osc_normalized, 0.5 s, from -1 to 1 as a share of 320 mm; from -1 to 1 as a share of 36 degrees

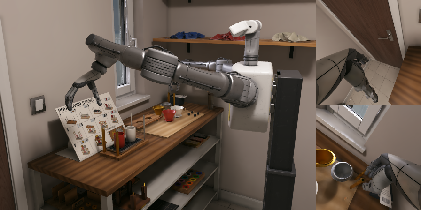R 643 -784 1033, -1 0 -100, 98 -21 -1, 26, tips 15 29 135, 25 71 136, 7 72 135, -11 43 71. L 676 407 1230, 0 0 -100, -71 -71 0, 104, tips 9 10 133, 25 -112 135, 7 -113 135, -11 -113 131. Base. Camera -7 1433 1564, 32 -91 -27, -94 -33 -1

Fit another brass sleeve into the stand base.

[0.007, 0.009, -0.045, 0.008, -0.010, 0.000, 0.50, 0.000, 0.000, 0.000, 0.000, 0.000, 0.000, 0.000, 0.000, 0.000, 0.000, 0.000, 0.000, 0.000, 0.000, 0.000, 0.000, 0.000, 0.000, -1.00, 0.000, 0.000, 0.000, 0.000, 0.000, 0.000, 0.000, 0.000, 0.000, 0.000, 0.000, 0.000, 0.000, 0.000, 0.000]
